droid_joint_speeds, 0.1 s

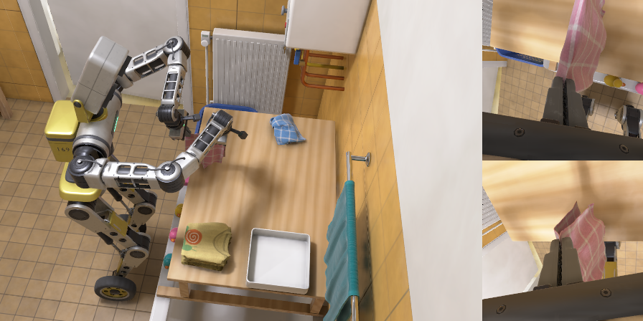R joints 97 10 -88 70 -72 75 65, 500 68 1029, -2 41 -91, -11 -91 -40, 2. L joints 115 17 -101 117 -83 99 87, 363 82 1030, 27 36 -89, -10 -91 -40, 2. Torso joints 402. Base. Camera 545 -1208 2484, 2 62 -78, 100 2 4

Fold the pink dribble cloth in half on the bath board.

[-0.18, 0.14, -0.03, 0.21, -0.09, -0.28, 0.00, 1.00, -0.12, -0.19, -0.17, -0.02, -0.09, 0.02, 0.22, 0.99, 0.000, 0.000, 0.000, 0.00]
